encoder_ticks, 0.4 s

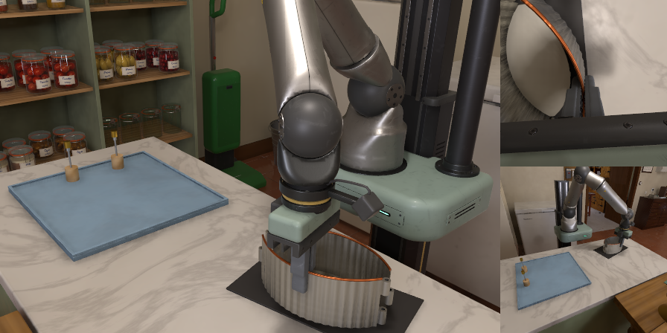R joints 9 39 48 107 -37 50 -47, 480 229 68, 0 0 -100, 97 25 0, 3. Torso joints 447. Camera 908 623 484, -59 -70 -39, -77 64 1
2145,2494,2589,3266,1628,2622,1511,3,447

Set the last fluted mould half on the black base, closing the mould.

2148,2483,2590,3290,1628,2607,1519,0,447
